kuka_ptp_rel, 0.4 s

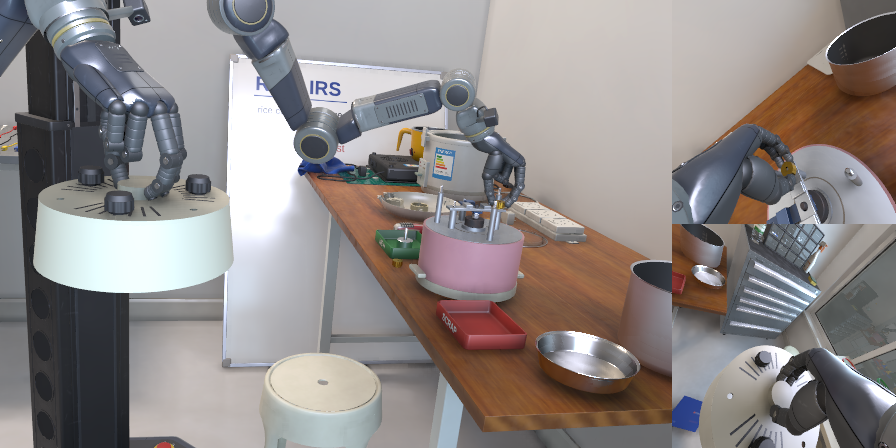R joints 69 43 -54 127 46 -103 12, 408 -268 306, 0 0 -100, 99 15 0, 32, tips 14 23 124, 24 70 125, 6 71 125, -10 43 56, -22 42 51. L joints 62 41 -41 80 11 -78 27, 510 526 186, 0 -1 -100, -69 -73 0, 14, tips 14 -33 124, 24 -62 125, 6 -62 125, -10 -41 57, -21 -41 52. Torso joints 638. Base. Camera 927 -674 460, -53 80 -28, 81 58 9

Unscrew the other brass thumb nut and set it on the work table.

R: PTP_REL {A1 0.13, A2 -0.09, A3 -0.01, A4 0.12, A5 0.02, A6 -0.02, A7 -0.07}
R: GRIP(16.6)
L: PTP_REL {A1 -6.92, A2 1.57, A3 1.64, A4 -3.20, A5 -11.08, A6 -8.31, A7 20.59}
L: GRIP(0.0)
L: SET_ring({ring_x 0.3, ring_y -1.7, ring_z -0.4})
